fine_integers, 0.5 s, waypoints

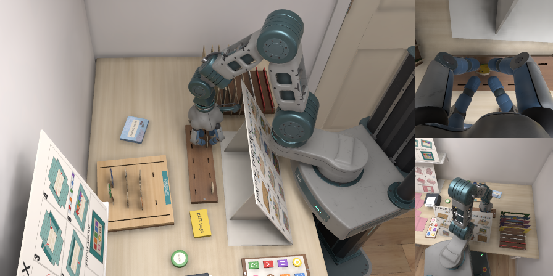R 361 -284 858, -10 3 -99, 89 45 -7, 27, tips 0 -23 157, 23 0 157, 0 23 157, -23 0 157. Base. Camera 776 471 2017, -29 -52 -80, -91 40 7
36066,-28365,85836,-16008,-25830,354,2741,0,-2335,15690,2324,0,15722,0,2305,15741,-2264,0,15694,0,0,0

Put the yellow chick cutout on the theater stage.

36066,-28365,85436,-15888,-25916,307,1122,0,-1565,15691,1436,0,15725,0,1336,15745,-1576,0,15696,24,-1,3
